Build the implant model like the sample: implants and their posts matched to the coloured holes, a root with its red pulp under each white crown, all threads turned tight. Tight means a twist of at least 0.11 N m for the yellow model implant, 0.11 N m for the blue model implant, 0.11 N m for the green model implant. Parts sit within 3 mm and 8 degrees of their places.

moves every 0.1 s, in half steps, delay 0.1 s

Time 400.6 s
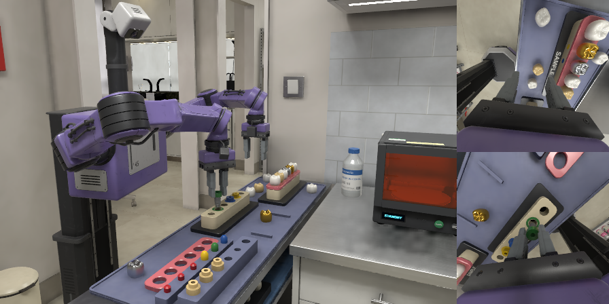C512 R492586511500600501409500457025e448520440 L524578594500600500590500456055e478529664

R500508498
R500520498
R500530500
R500532500
R500524500
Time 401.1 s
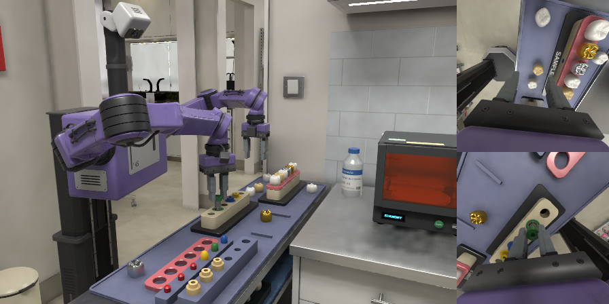C512 R492589511500600500410500457025e449521440 L524578594500600500590500456055e478529664

R500512500
hold
R500502500
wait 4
R500502500500546500500e499490504
R500502500500592500500
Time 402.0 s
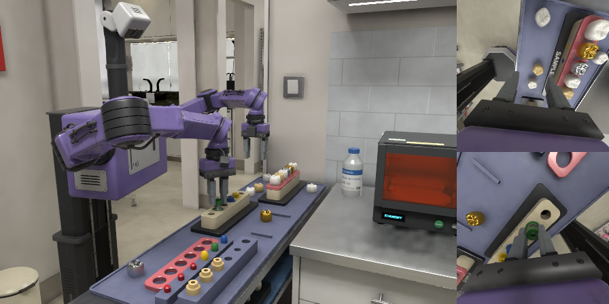C512 R492592511500600500409500458025e449522440 L524578594500600500590500456055e478529664

R500502500500626500500e492458515
R500502500500636500500
R500502500500638500500e490452522
R500502500500638500500
R500502500500638500500e488450530
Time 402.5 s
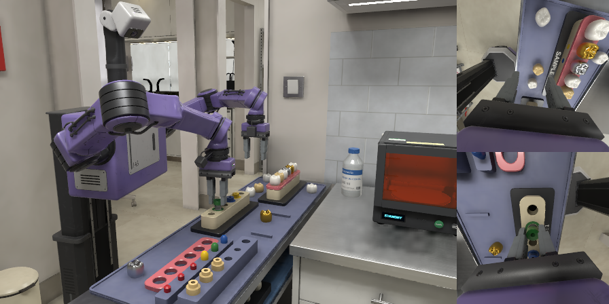C512 R492592511500600500408500538025e448514443 L524578594500600500590500456055e478528664

R500502500500638500500
R500502500500638500500e487448536
R500502500500638500500
R500504500500638500500e485448544
R500504498500638500500
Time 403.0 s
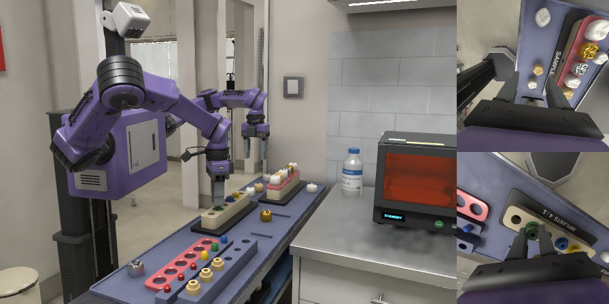C512 R492592511500600500496500600025e444500453 L524578594500600500590500456055e478528664

R500504498500638500500e483450553
R500504498500638500500
R500504498500638500500e482454564
R500504498500632500500
R500502498500592500500
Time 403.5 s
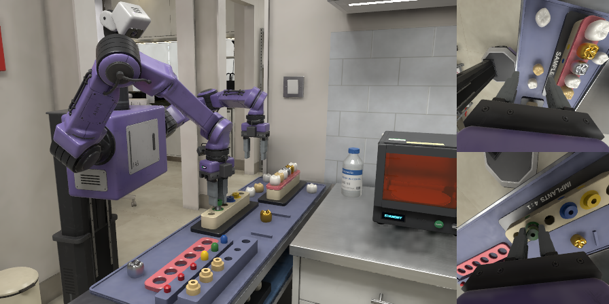C512 R492592511500600501584500554025e440489465 L524578594500600500590500456055e478528664

R500502498500548500500
hold
hold
hold
R500500498500500500500
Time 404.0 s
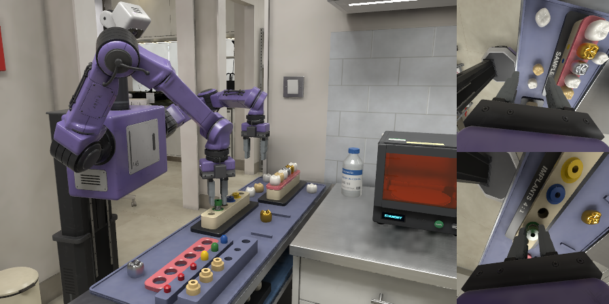C512 R492592511500600501597500526025e439487469 L524578594500600500590500456055e478528664

hold
hold
hold
R500500498500500500500
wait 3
R500500498500490500510
R500502498498452500508
R500502500498410500500e517530455
R500502500500380500500
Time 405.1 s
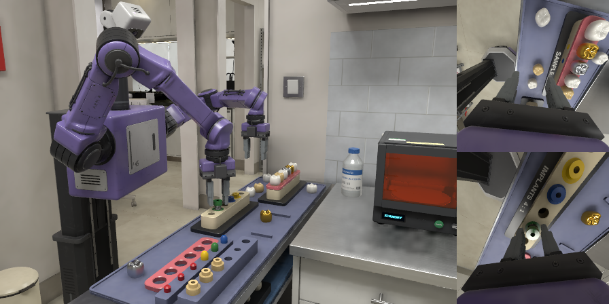C512 R492592511500600500592500539033e440489466 L524578594500600500590500456055e478528664

R500500500500370500500
R500500498500366500500e519550439
R500500500500366500500
R500500500500366500500e519556447
R500500500500368500500
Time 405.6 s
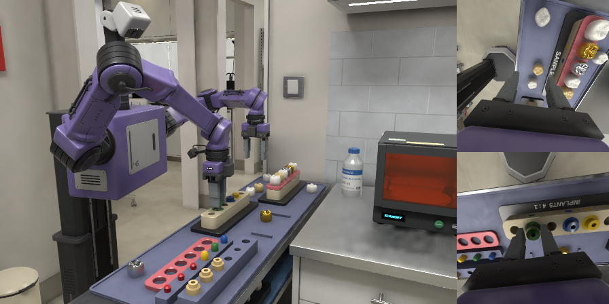C512 R492592511500600500529500596033e443497455 L524578594500600500590500456055e478528664

R500500500500368500500e517556457
R500500500500368500500
R500500500500366500500e515556465
R500500500500366500500
R500500500500366500500e511552472
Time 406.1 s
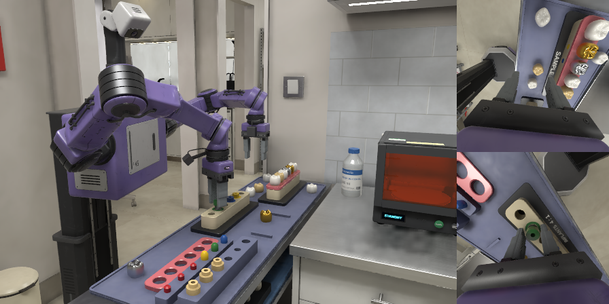C512 R492592511500600500435500576033e447509446 L524578594500600500590500456055e478528664

R500500498500368500500
R500500500500368500500e510550478
R500500500500366500500
R500500500500366498500e509552482
R500500500500366500500
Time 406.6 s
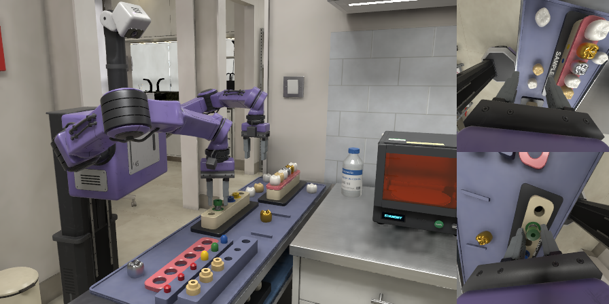C512 R492592511500600500401500486033e449519441 L524578594500600500590500456055e478529664

R500500500500368500500e508552485
R500500500500366500500
R500500500500366500500e507550489
R498500500500366500500
R498500500500368500500e506548493
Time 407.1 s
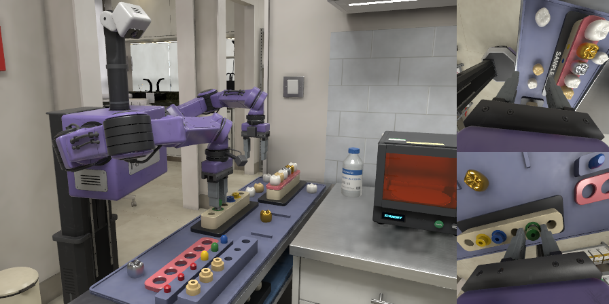C512 R492592511500600500469500405033e451532438 L524578594500600500590500456055e478528664

R500500500500368500500
R500500500500366500500
R500500500500374500500e503544497
R500500500500410500500
hold
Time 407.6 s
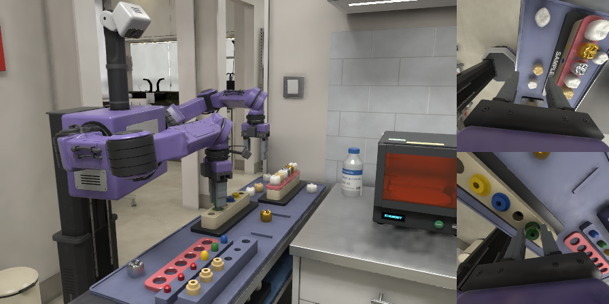C512 R492592511500600500554500416033e452539437 L524578594500600500590500456055e478529664

hold
R500500502502498500500
hold
R500500500
R500500500500500500500
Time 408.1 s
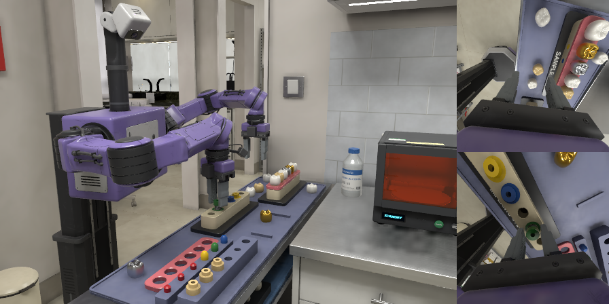C512 R492592511500600501570500429033e452542437 L524578594500600500590500456055e478529664

R498500500500508500467
R498500500500546500500
R500500500500590500500e498468501
R500500500498624500500
R500500500498636500500e497456503
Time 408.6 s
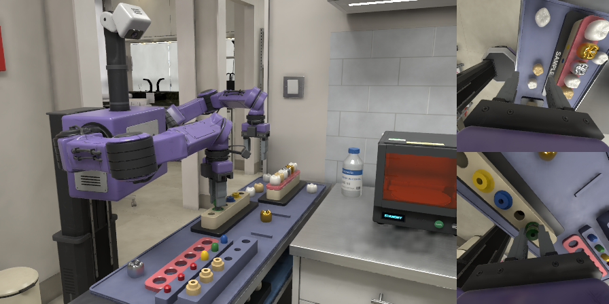C512 R492592511500600500534500406025e451538437 L524578594500600500590500456055e478529664

R500500500500638500500
R500500500500638500500e493454504
R500500500500638500500
R500500500500640500500e494456509
R500500500500640500500
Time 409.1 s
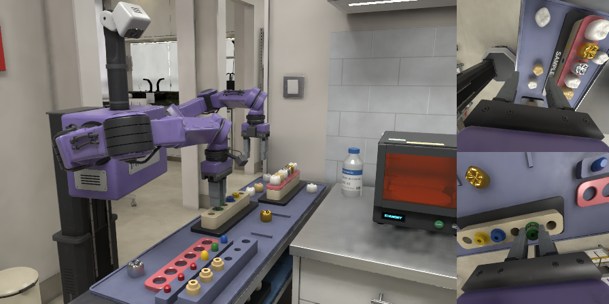C512 R492592511501600500445500416025e450529438 L524578594500600500590500456055e478529664

R500500500500640502500
R500500500500638502500e492448517
R500500500500638500500
R500500500500638500500e491454518
R500500500500640500500
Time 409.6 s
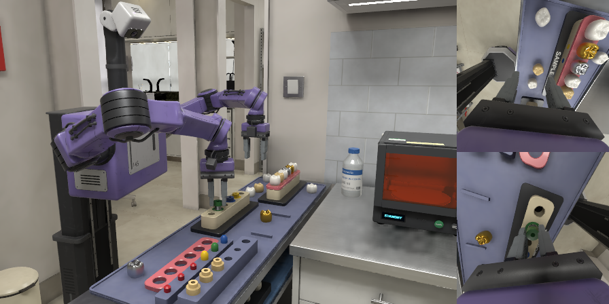C512 R492593511500600500401500516025e448516442 L524578594500600500590500456055e478528664

R500500500500640500500e490452524
R500500500500640500500
R500500500500638500500e488450532
R500500500500638500500
R500500500500638500500e486448540
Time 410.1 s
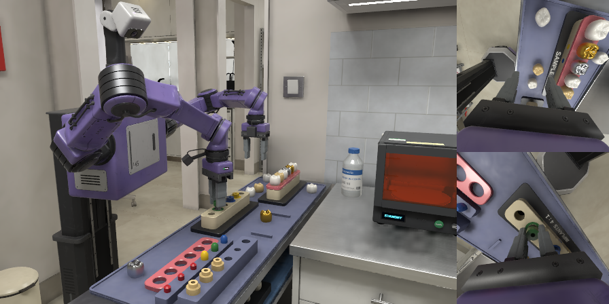C512 R492593511500600500455500589025e446507447 L524578594500600500590500456055e478529664

R500500500500638500500
R500500500500638500500e484448548
R500500500500640500500
R500500500500640500500e482450557
R500500500500640500500
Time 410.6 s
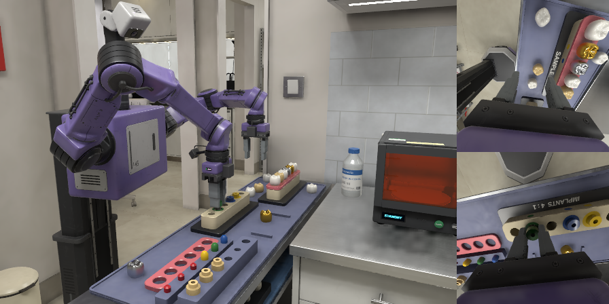C512 R492593511500600500554500584025e443496457 L524578594500600500590500456055e478528664

R500500498500638500500e479456567
R500500498500638500500
R500500498500638500500e479464575
R500500498498630500500
R500500498498592500500
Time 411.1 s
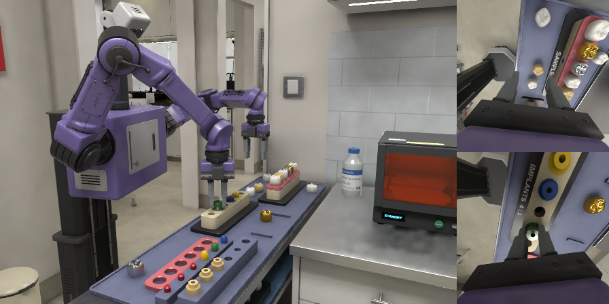C512 R492593511500600501599500486025e438484475 L524578594500600500590500456055e478528664

R500500498498548500500
hold
hold
hold
R500500498500454500510e510512467
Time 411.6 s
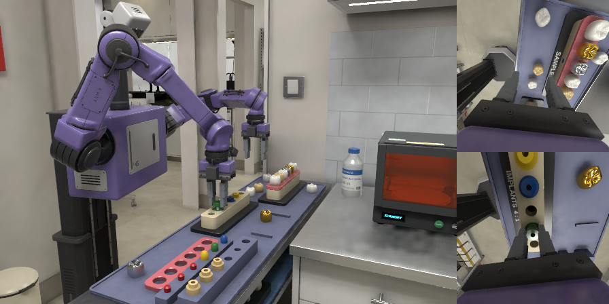C512 R492593511500600500594500465025e437483480 L524578594500600500590500456055e478528664

R500500498500410500508
R500500500500376500500e521532425
R500500498500368500500
R500500500500366500500e523544425
R500500500500366500500
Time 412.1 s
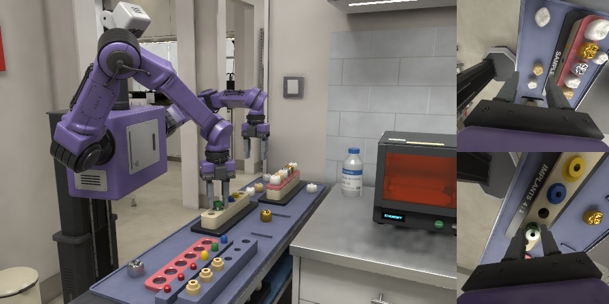C512 R492593511500600500594500535033e439487469 L524578594500600500590500456055e478529664

R500500500500366500500e520550435
R500500500500366500500
R500500500500368500500e518554443
R500500500500368500500
R500500500500368500500e518556451
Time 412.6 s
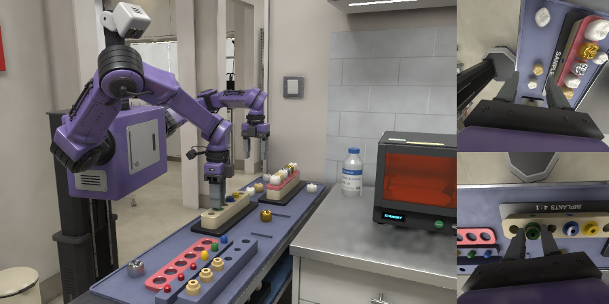C512 R492593511500600500520500598033e444498455 L524578594500600500590500456055e478529664

R500500500500366500500
R500500500500366500500
R498502500500366500500e513554466
R500500500500366500500
R500500500500366500500e512556470
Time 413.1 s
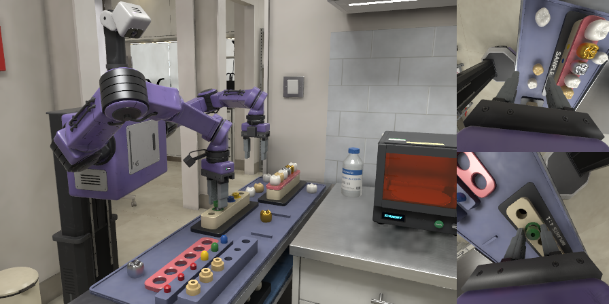C512 R492593511500600500421500562033e448512445 L524578594500600500590500456055e478529664

R500500500500366500500
R500500500500366500500e510552478
R500500500500366500500
R500500500500366500500e507550481
R500500500500366500500
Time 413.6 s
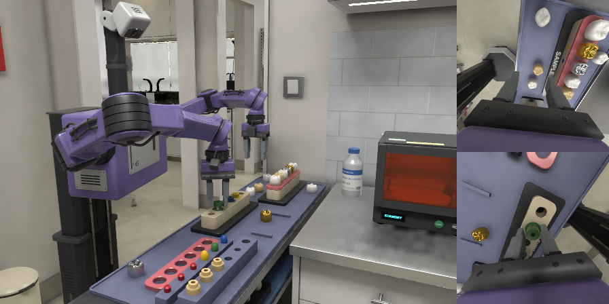C512 R492593511500600500403500476033e449521441 L524578594500600500590500456055e478529664

R500500500500366500500e506548485
R498500500500366500500
R500500500500368500500e507552489
R500500500500368500500
R500502500500366500500
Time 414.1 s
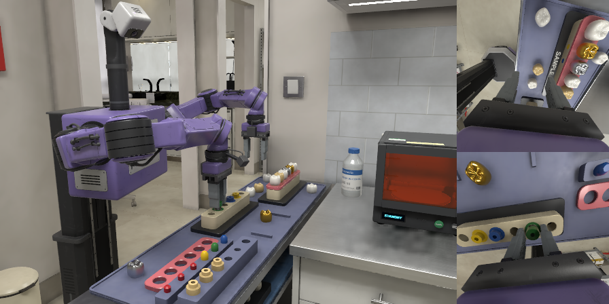C512 R492593511500600500478500402033e451533438 L524578594500600500590500456055e478528664

R500502500500366500500e503544495
R498500500500372500500
R500500500500410500500
hold
R500500500
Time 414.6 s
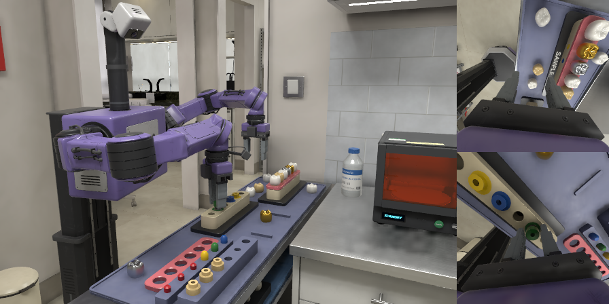C512 R492593511500600500552500415033e452540437 L524578594500600500590500456055e478529664

hold
hold
R500500500500546500467e500492500
R500500500502592500500
R500500500500628500500
